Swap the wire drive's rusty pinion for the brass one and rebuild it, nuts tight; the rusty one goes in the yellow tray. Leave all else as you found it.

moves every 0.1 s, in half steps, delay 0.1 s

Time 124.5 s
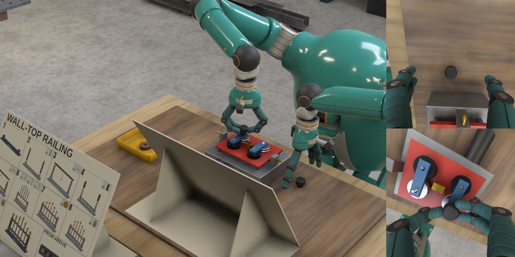C531 R538743644501600501405501532019t500480629i512515630m488517630e510674714 L576756614500600499435499424126t500575646i512426647m488426647e641685578

R500500502500570502500
R500500502500526500500
hold
hold
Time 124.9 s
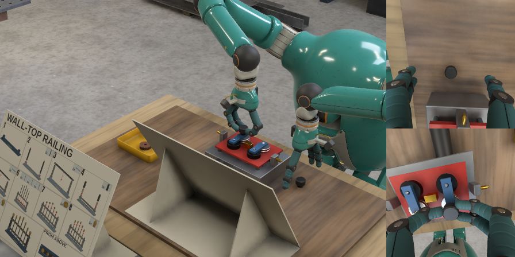C531 R538743644501600500435501576019t500480629i512515630m488517630e513670714 L576756614500600499435499424126t500575646i512426647m488426647e641685578

R500500502500494500500t500506497i500496498m500495498
R500500502500488500500t500502499i500499499m500498499
R500500502500478500500t500499500i500501500m500501500
R500500502500462500500t500498500i500502500m500502500
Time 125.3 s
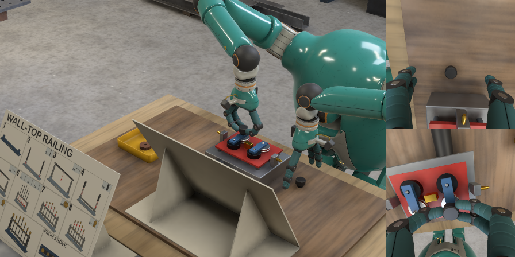C531 R538743644501600500432500574020t500480629i512516630m488517630e512670714 L576756614500600499435499424126t500575646i512426647m488426647e641685578

R500500502500428500500t500497500i500503500m500504500
R500500502500398500500i500503500e488520497
R500500500498384498500
R500500498498382498500e488522497
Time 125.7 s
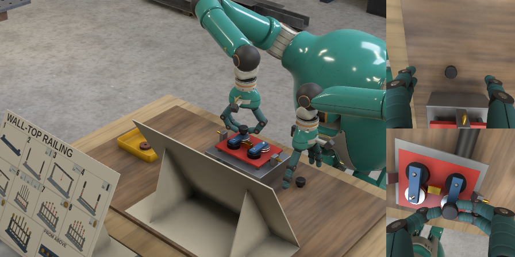C531 R538743645500600501405500530026t500476629i512519630m488520630e510674714 L576756614500600499435499424126t500575646i512426647m488426647e641685578

R500502500500382500500t500501500i500502500
R502500500500382500500
R500500500500382500500e490522495
R498500500498382500500i500501500
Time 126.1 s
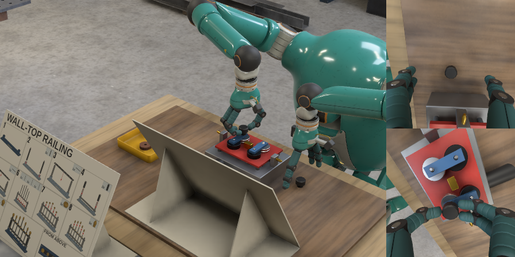C531 R538743645500600501417501445027t500477629i512521630m488521631e507679713 L576756614500600499435499424126t500575646i512426647m488426647e641685578

R500500500498382498500e492520495
R500500500500382498500
R500500498500382500500
R500500500500382500500e492522495
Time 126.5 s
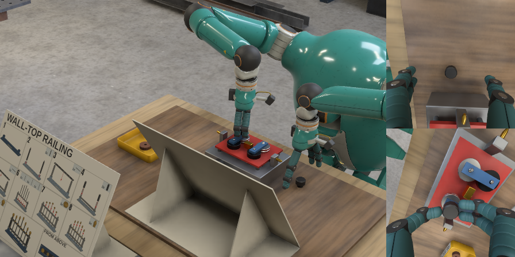C531 R538743645500600500492500400027t500477629i512522631m488521631e505684713 L576756614500600499435499424126t500575646i512426647m488426647e641685578

R500500500500382500500
R500500500500382500500e494516499
R500502500500382500500
R500500500500382500500e494516499
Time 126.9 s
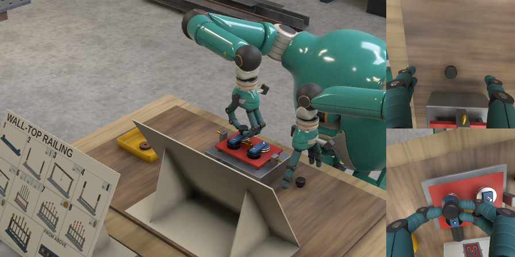C531 R538743645499600500573501431027t500477629i512522631m488521631e504689712 L576756614500600499435499424126t500575646i512426647m488426647e641685578

R500500500500382498500
R500500500500382498500
R500502500500382500500e496518496
R500500500500382500500
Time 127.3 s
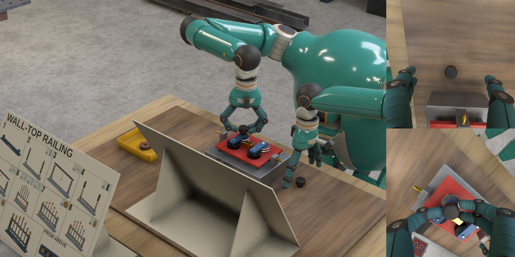C531 R538743645500600499599500514027t500477629i512522631m488521631e502693711 L576756614500600499435499424126t500575646i512426647m488426647e641684578

R500498500500382500500e498512496
R500500500500382500500
R500500500500380498500
R500500500500390498500e498514496
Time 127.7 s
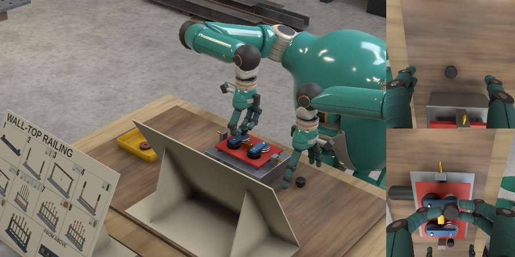C531 R538743645500600500551500586027t500477629i512522631m488521631e502697710 L576756614500600499435499424126t500575646i512426647m488426647e641685578

R500500500498432500500
hold
R500500500500496500500
hold
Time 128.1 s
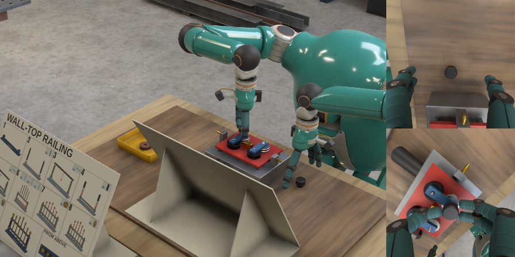C531 R538743645501600499500501600027t500477629i512522631m488521631e501699710 L576756614500600499435499424126t500575646i512426647m488426647e641685578

hold
R500500500500502500500t500504500i500496500m500496500
R500500500500504500500t500505500i500495500m500495500
R500500500500504500500t500502500i500495500m500495500
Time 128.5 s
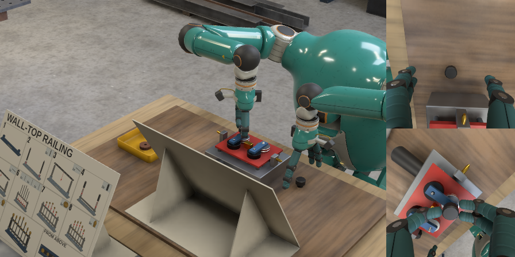C531 R538743645501600500500500600026t500478629i512521631m488521631e501699710 L576756614500600499435499424126t500575646i512426647m488426647e641685578

R500500500500508500500t500499500i500495500m500498500
R500500500500520500500i500495500m500500499
R500500500500536500500t500503498i500499499m500498499
R500502500500570500500t500506497i500498498m500495498
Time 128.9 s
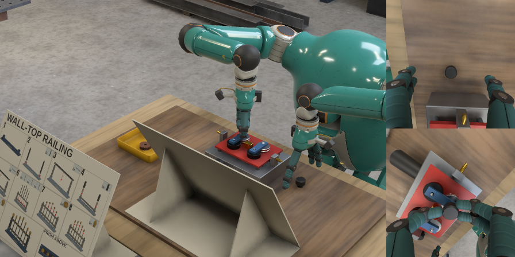C531 R538743645501600500509500600022t500478630i512516631m488518631e501699710 L576756614500600499435499424126t500575646i512426647m488426647e641685578

R500502500500602500500t500506497e501484506
R500500500500616502500i500497498
R500500500500618502500t500505498m500495498
R500500500500618500500t500506498i500496498e506480501
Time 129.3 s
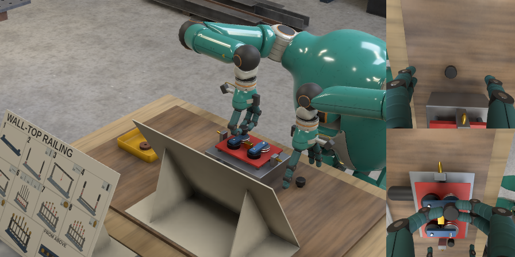C531 R538743645500600499569501572019t500480629i512516630m488517630e502696711 L576756614500600499435499424126t500575646i512426647m488426647e641684578

R500500498500618500500m500494498
R500500498500620500500t500507497i500494498m500493498
R500500498500618500500e506480503
R500500498500618500500
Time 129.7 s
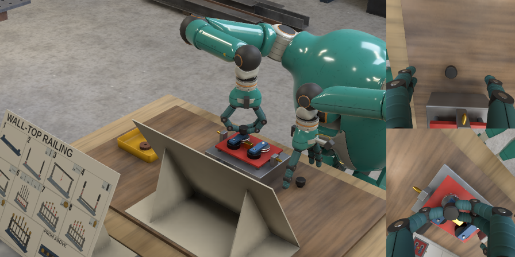C531 R538743645499600499600501490018t500481629i512516630m488517630e503692711 L576756614500600499435499424126t500575646i512426647m488426647e641685578

R500500498502618500500e508478501
R498500498502618500500
R498500498500620500500
R498500498500620502500e508478503
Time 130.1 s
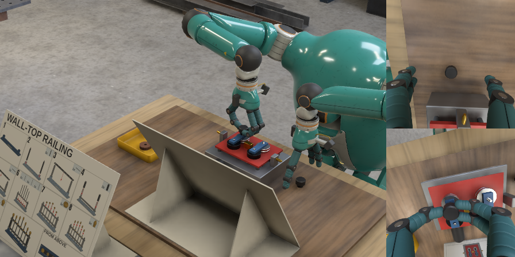C531 R538743645499600500555501417018t500481629i512515630m488516630e504687712 L576756614500600499435499424126t500575646i512426647m488426647e641685578

R498500498500620502500
R498500498500618500500e510476503
R496500500500618500500
R496500500502620500500
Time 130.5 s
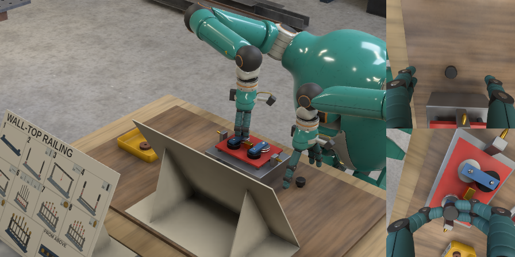C531 R538743645499600500469500405018t500481629i512515630m488516630e506683712 L576756614500600499435499424126t500575646i512426647m488426647e641685578

R498500500502620500500e510478503
R498500500500618500500
R498500502500618500500e511474507
R498500502500618500500
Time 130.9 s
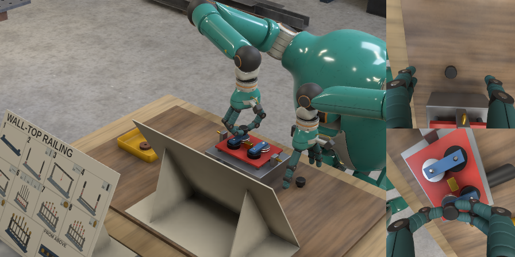C531 R538743644500600501411500455018t500481629i512515630m488516631e508678713 L576756614500600499435499424126t500575646i512426647m488426647e641685578

R498500502502618500500
R498500502502618500500e516474503
R500500502502610500500
R500500502500568500500
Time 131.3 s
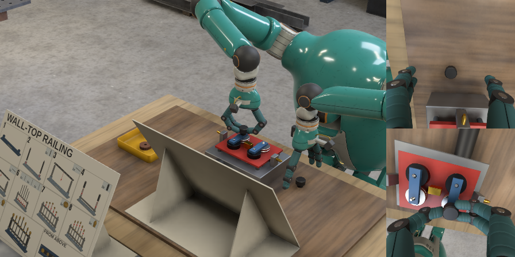C531 R538743644501600501415501552018t500480629i512515630m488516631e511673714 L576756614500600499435500424126t500575646i512426647m488426647e641685578

R500500502500524500500
hold
hold
R500500502500496500500t500506498i500496498m500495498 Lt500496500i500504500m500504500
